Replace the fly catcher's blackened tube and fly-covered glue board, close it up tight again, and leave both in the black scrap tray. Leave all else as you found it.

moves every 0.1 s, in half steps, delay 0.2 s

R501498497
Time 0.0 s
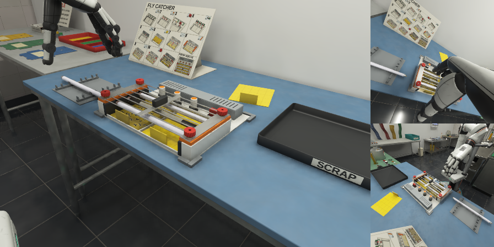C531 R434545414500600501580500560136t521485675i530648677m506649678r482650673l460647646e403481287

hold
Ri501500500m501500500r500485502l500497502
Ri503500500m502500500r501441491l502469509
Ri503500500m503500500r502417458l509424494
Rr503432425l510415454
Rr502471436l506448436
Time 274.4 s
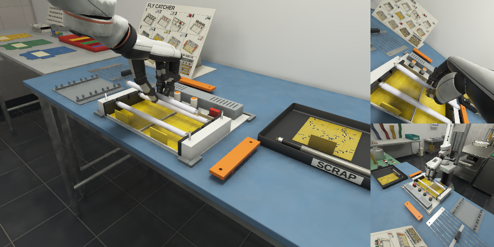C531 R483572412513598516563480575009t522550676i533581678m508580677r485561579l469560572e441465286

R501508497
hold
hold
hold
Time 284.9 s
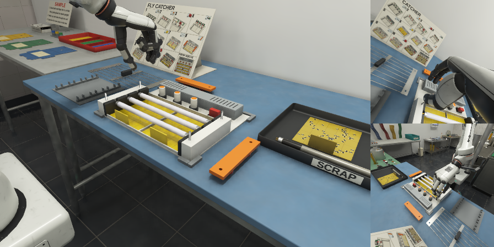C531 R466562457514598513576481562050t521531677i533602678m509602678r486557594l470556585e411462334

R557498414495538503500
R557500416496536502500
R557500414496536502500
R558500415496536502500
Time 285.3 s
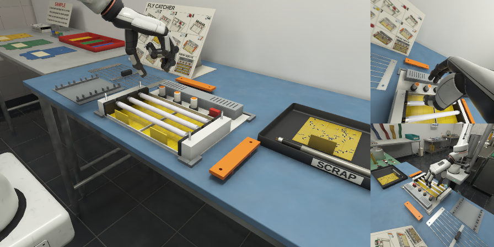C531 R478562439514599507591484539052t521530677i533603678m509603678r486557594l470556585e410462327

R557500414496538505500
R557500414497538504500
R557498416496536502500
R557500414496538502500
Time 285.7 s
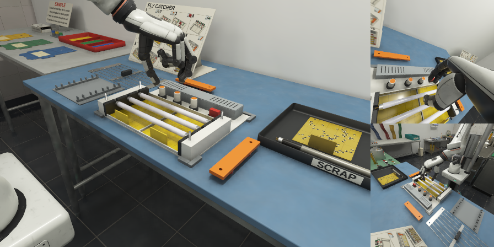C531 R491563420512599503598488513052t521530677i533603678m509603678r486557594l470556585e409462324

R557500416497536504500
R557500416499536503500
R557500414498538501500
R557500414498538501500
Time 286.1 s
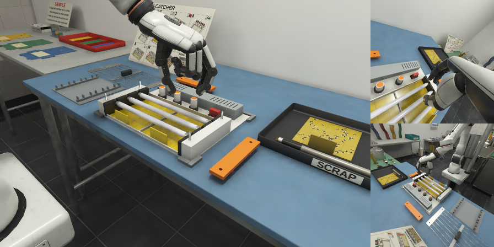C531 R503563401509600500599491486052t521530677i533603678m509603678r486557594l470556585e409462324

R557500416499536503500
R556502414499536503500
R557508414499536503500
R554518420498534501500
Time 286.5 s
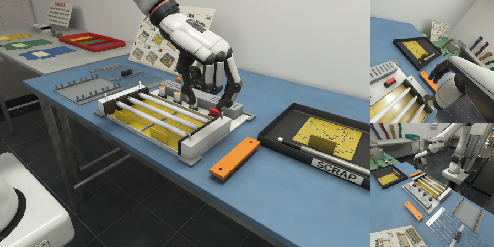C531 R515563383506600499591494459052t521530677i533603678m509603678r486557594l470556585e411462326

R544536435498528501500
R529548457497518499500
R513544479497510499500
R502530492499504498500
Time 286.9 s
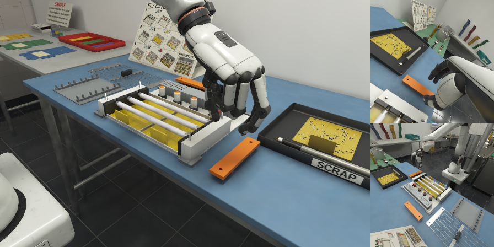C531 R526567366502600499579497438052t521530677i533603678m509603678r486557594l470556585e418463330

R499514498
hold
hold
hold
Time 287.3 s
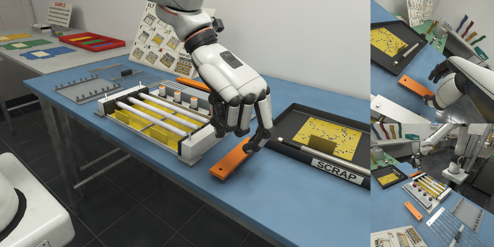C531 R528574363503600498576497435052t521530677i533603678m509603678r486557594l470556585e422463332

hold
hold
hold
R498500501
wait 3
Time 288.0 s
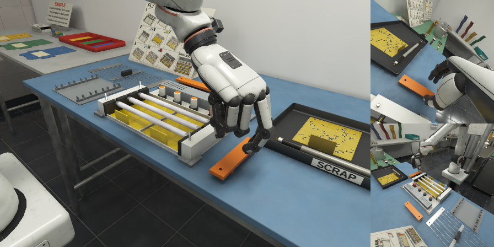C531 R528574363503600498576497435052t521530677i533603678m509603678r486557594l470556585e422463332

R500510500
R500524500
R500538500
R503542501
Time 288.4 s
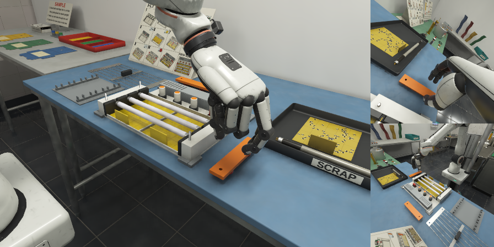C531 R528576363503600498576497435052t521530677i533603678m509603678r486557594l470556585e422463332

R501538502
R500530500500500500500
R499522498
R499518498
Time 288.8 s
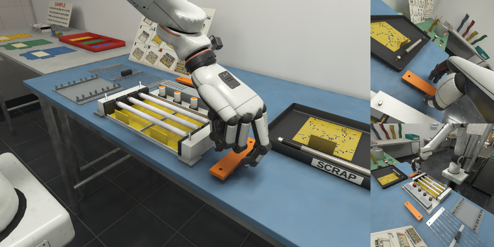C531 R529585364503600498576497435052t521530677i533603678m509603678r486557594l470556585e426465335

hold
R497502499
hold
hold
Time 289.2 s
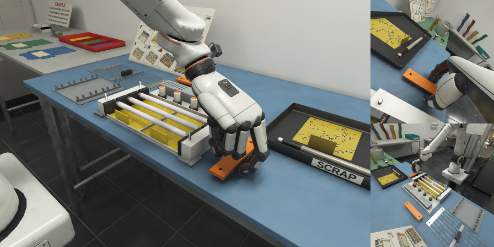C531 R529588364502600498576497435052t521530677i533603678m509603678r486557594l470556585e428465336

Rt500504500i500497500m500497500
Rt500510500i500491500m500491500
Rt500513500i500487500m500488500
Rt500507500i500492500m500492500
Rt500504499i500498499m500499499r500500499l500500499
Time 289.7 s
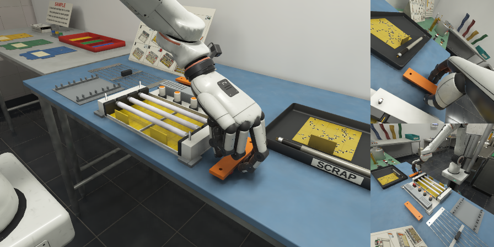C531 R528588364503600498576497435044t522534677i533599678m509600678r486557594l470556585e428465336

Rt501510497i499497498m500497498r500500496l500500496
Rt501517495i499493498m500494497l501500496
Ri499492498r500500496l501501496
Rt501515496i499490498m500492497r500500496l501501496
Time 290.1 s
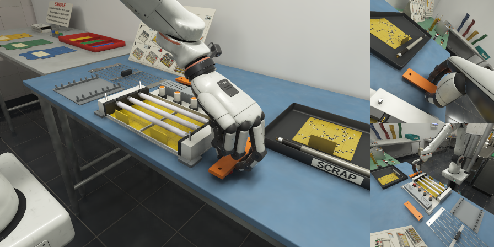C531 R528588364503600498576497435033t521540676i534594678m509594678r486557592l470556583e428465336

Rr500501496
Rr500501496l500501497
Rr500501496l500501497
hold
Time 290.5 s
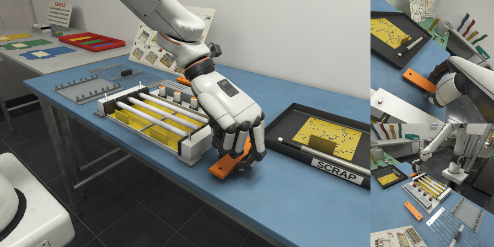C531 R528588364503600498576497435031t521541676i534593678m509594677r486557587l470557578e428465336

R500496500r500501496l500501497
R500486500
R499468498
R499438498r499502499l500501499
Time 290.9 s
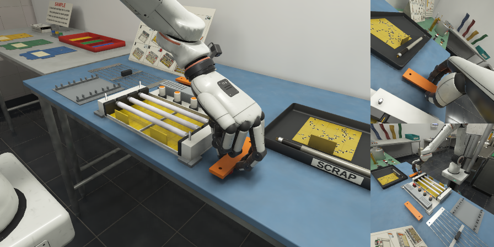C531 R528588364503600498576497435031t521541676i534593678m509594677r486558582l469558574e428465336

R496414502
R485408515
R472412532t502516496r500502499
R452444554498500501500
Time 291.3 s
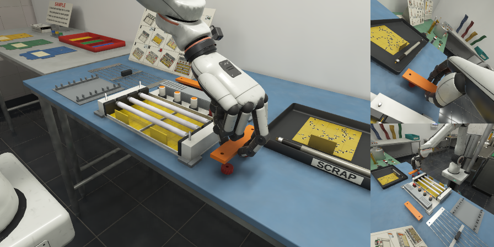C531 R528576364503600498576496435031t521541676i534593678m509594677r486560580l469560573e423464333

R439480568
R446518559
R465542540
R481542520
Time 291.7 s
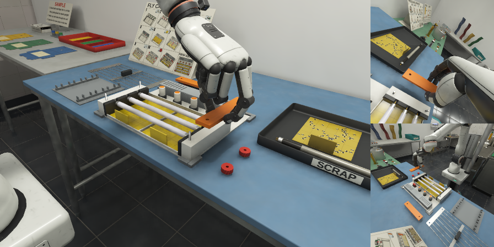C531 R519563375504600497576495435031t521541676i534593678m509594677r486561580l469560572e417463330

R491530505
R497514499
hold
hold
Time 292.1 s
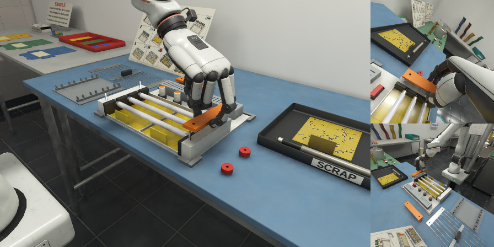C531 R514571380503600497576496435031t521541676i534593678m509594677r486561580l469560572e419463334

hold
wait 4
R498500501
R496500505502500499500
R494500506
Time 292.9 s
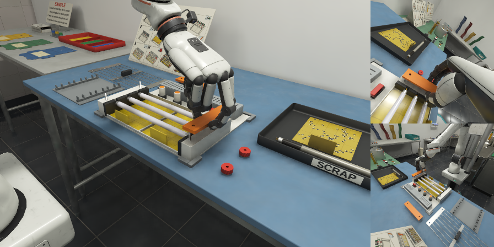C531 R514572380503600497576496435031t521541676i534593678m509594677r486561580l469560572e419463334

R492500507504500498500
R494504506
R495506503
R498508501
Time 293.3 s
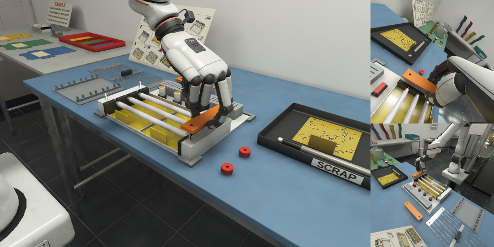C531 R513572382504600499576497435031t521541676i534593678m509594677r486561580l469560572e418463334

R500508500
R499510498
R499510498
R499510498
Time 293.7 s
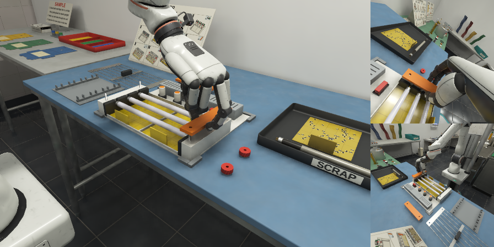C531 R512574382504600499576497435031t521541676i534593678m509594677r486561580l469560572e419463334

R500510500
R500510500
R499510498
R499510498
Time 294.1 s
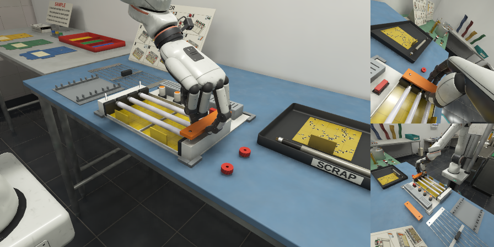C531 R512577382503600499576497435031t521541676i534593678m509594677r486561580l469560572e420463335

R499510498
R499510498
R499510498
R499508498t503516496m499493498
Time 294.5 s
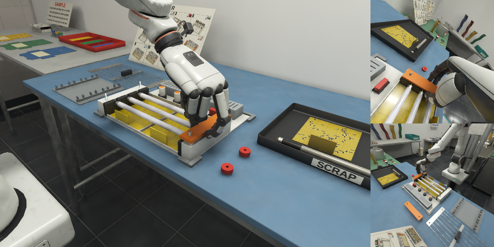C531 R512580382504600499576497435031t521541676i534593678m509593677r486561580l469560572e421464336

R499508498
R499498498
hold
hold
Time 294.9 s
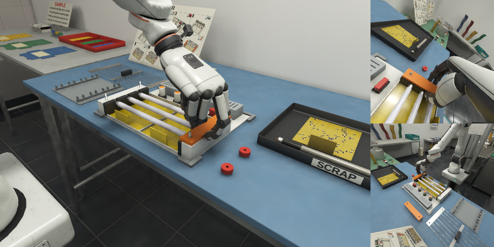C531 R512580382504600499576497435031t522541676i534593678m509593677r486561580l469560572e421464337

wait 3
Rt501508498i499495499m500497499
Rt500499500i500499500m500499500
Ri500501500m500501500
R500500500t500499500i500502500m500502500
Rt500499500i500503500m500503500
R500498500t500498500i500503500m500503500
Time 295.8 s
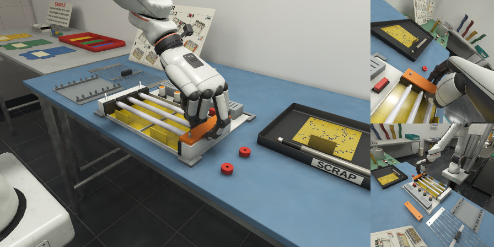C531 R512580382504600499576497435034t522539676i534594678m509594678r486561580l469560572e421464336

R499486498t500491500i500508500m500508500r500497504l501497503
R499468498t500492500i500506500m500506500r500496505l500498504
R500438504500496500500r500498509l501497508
R500418516500492500500r500499506l501499505
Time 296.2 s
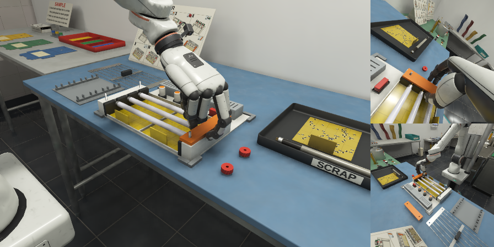C531 R512579382504600499576497435042t521536676i534599678m509599678r486560580l469559573e421464336

R500430555500474500500
R502458595500454500500r500500503l500500502
R502482620498444501500r500500503l500500502
R502494627500440500500r500500503l500500502
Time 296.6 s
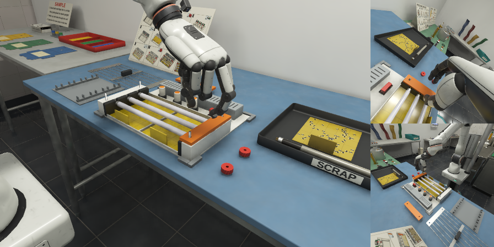C531 R512565388504600500582497442051t521530676i534603678m509603678r486557589l469556580e416463332

R501502625503440501500r500500503l501500502
R501500623503440501500l501500502
R502500624503440501500
R502498627504440500500l500499501
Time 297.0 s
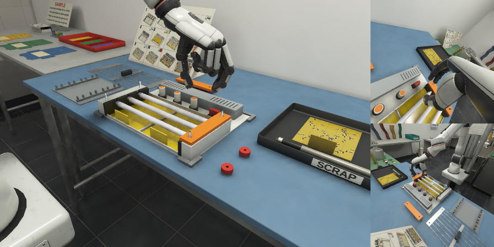C531 R513563414503600499598497482051t521530676i534603678m509603678r486557593l469556583e419464338

R502500627504440500500
R501498623504440500500
R502498620506442499500
R504500610507446501500
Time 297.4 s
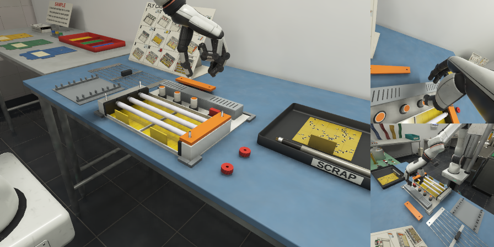C531 R513563442503600499596498527051t521530676i534603678m509603678r486557594l469555584e425467348

R503508601505450502500
R502516590506456499500
R502534570506466499500
R502548545505478502500
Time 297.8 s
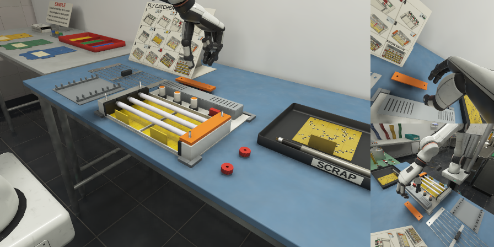C531 R514564467502600500577499563051t521530676i534603678m509603678r486557594l469555584e433474359

R501546522505488502500
R499530507
R499512498
hold
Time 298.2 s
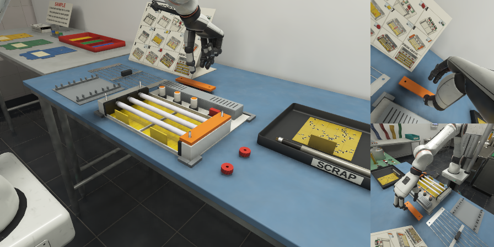C531 R514572478502600501564498577051t521530676i534603678m509603678r486557594l469555584e439480367

hold
hold
hold
R501510497
R501524497
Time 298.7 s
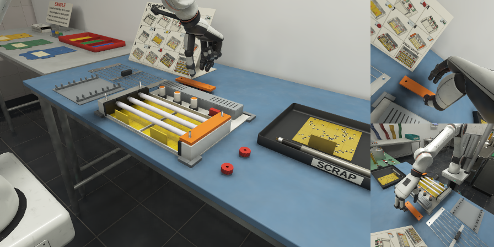C531 R514574478502600503564497577051t521530676i534603678m509603678r486557594l469555584e439480367

R500538496
R500542496
R500536496501500497500
R500528496
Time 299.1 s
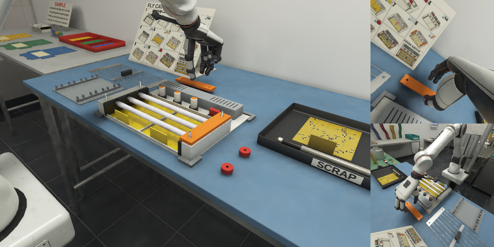C531 R514579478502600503564497577051t521530676i534603678m509603678r486557594l469555584e440481368

R498522496
R499520498
R500510500
hold
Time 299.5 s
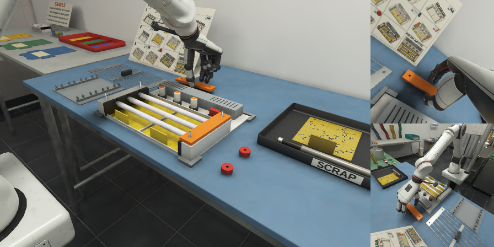C531 R514586478503600503564496577051t521530676i534603678m509603678r486557594l469555584e441482369

R501496497
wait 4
R498496496
hold
hold
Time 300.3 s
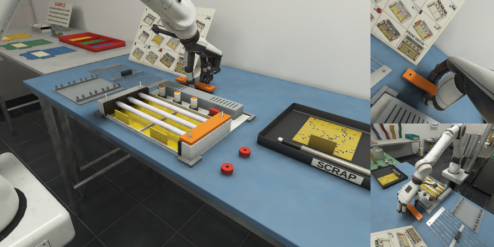C531 R515588478503600503564496577051t521530676i534603678m509603678r486557594l469555584e441483370

hold
Rt500502500i500496500m500498500
Rt500508500i500491500m500492500
Rt500511500i500487500m500488500
Rt500511500i500494499m500488500
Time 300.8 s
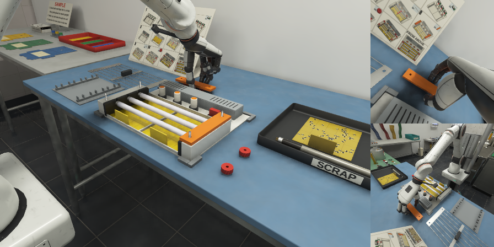C531 R514588478503600503564496577050t521531676i534602678m509602678r486557594l469555584e441483370

Rt500504500i500494499m500495500
Rt500502499i499496499m500500499
Rt501509497i499493499m500497498r500500497l501501497
Rt501516496i499492498m500494497r500500496l501501496
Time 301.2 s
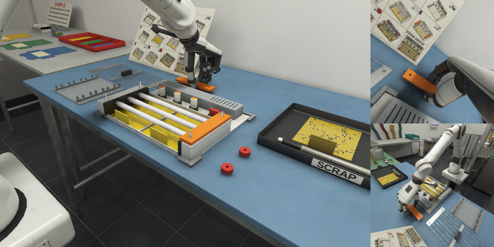C531 R514588478503600503564496577033t521538677i534592678m509592679r486557594l469555584e441483370

Rt502517496i499491498r500500496
Rt502517496i499490498m500492498r500500496l501501496
Rr500500496
Ri498490497m499492497r500500496l501501497
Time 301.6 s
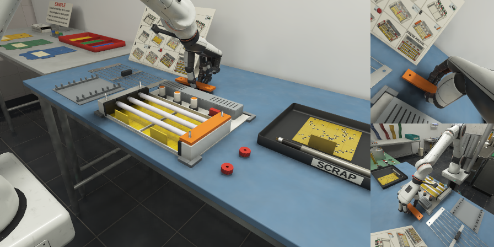C531 R514588477503600503564496577031t521539676i534591678m509592677r486557590l470556581e441483370

Rr500501496l500501497
Rt501513497i499493498m500494498
Rt501505499i500498500m500498500r500500501l500500501
Rt500499500i501501500m501501500
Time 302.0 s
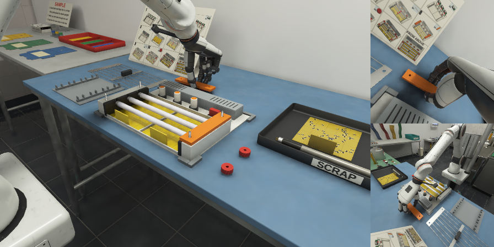C531 R514588478503600503564496577031t521539676i534590678m509591677r486558585l470557577e441483369

Rt500499500i500501500m500502500
Rt500499500i500502500m500502500r500500501
R501504497t500498500i500502500m500503500
R501508497t500494500i500507500m500506500r500500502l501499502
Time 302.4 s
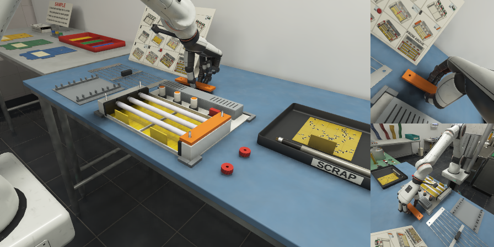C531 R514588477503600503564496577035t521537677i534592679m509593678r486558586l470557577e441483369

Ri500507500r500500503l500499502
Rt500498500r499500503l500499502
Rt500501500r499500503l500500502
Ri500500499r499500503l500500502
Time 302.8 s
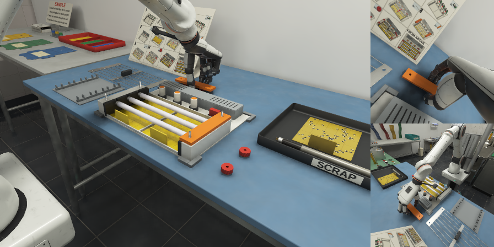C531 R515589477503600503564496577046t521532677i534599679m509599678r487557589l470556579e441483370

Rt500504500i499495499m500497500r500500504l501499504
Rt500509500i499490500m500491500
Rt500501500i499500500m500499500
Rt501506499i500498499m500497499r500500499l500500499
Rt501511498i500496499m499495498r500500496l500501497
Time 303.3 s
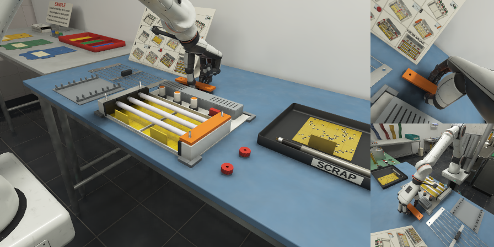C531 R515589477503600503564496577038t521537677i533595678m509596678r486557594l470555584e441483370

Rt502518496i499491498m499491497r500500496l501501496
Rt501516496r500500496l501501496
Rt501516496i499492498m500491497r500500496l501501497
Rr500500496l501501497
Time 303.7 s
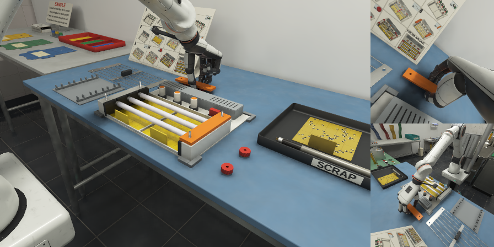C531 R515589477503600503564496577032t522541676i533593678m509594678r486557591l470556581e441483370

Rr500501496l500501497
Rr500501496l500501497
hold
R499496498r499501496l500501497
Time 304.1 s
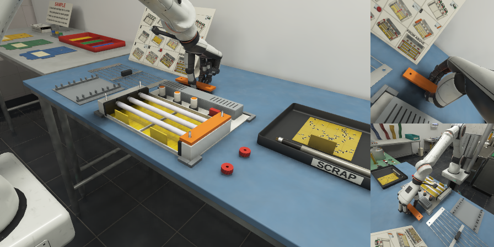C531 R515589477503600503564496577031t522541676i533593677m509593677r486557586l470557577e441483370

R499484498
R500468500
R500440500m500492498r500502498l500501499
R496420497498498501500
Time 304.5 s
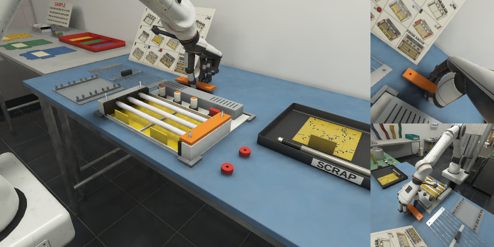C531 R514588477503600503564496577031t522541676i533593678m509593677r486558581l469559573e441483370

R485410490498488501500
R471418481501478502500
R461440476501472502500
R455464472501468502500
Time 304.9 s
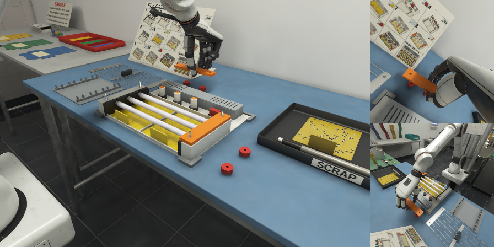C531 R513573477503600503561496579031t522541676i533593678m509593678r486560580l469560572e438479365

R450482471499464503500
R450490471499462503500
R446498468499460503500
R445500466499458503500
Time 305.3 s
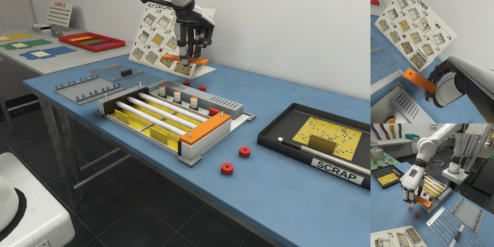C531 R503563472503600504541495591031t522541676i533593678m509593678r486560580l469560572e434473357

R441500464499456503500
R435498461500452504500
R428500457500448504500
R423500456499444503500
